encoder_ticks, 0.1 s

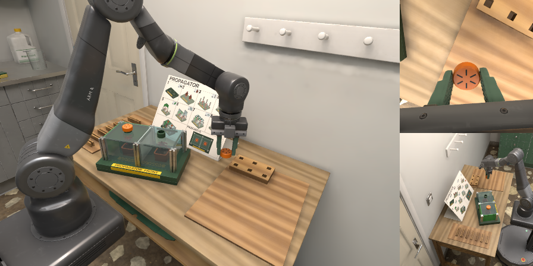R joints 24 36 83 0 60 -58, 496 -267 162, 0 -1 -100, 56 -83 1, 39. Torso joints 488. Base. Camera -89 -568 600, 71 50 -50, 60 -80 4
2321,2459,2994,2044,2733,1386,39,488,0,0,2048

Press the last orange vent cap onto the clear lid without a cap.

2254,2401,3056,2050,2732,1479,0,488,0,0,2048
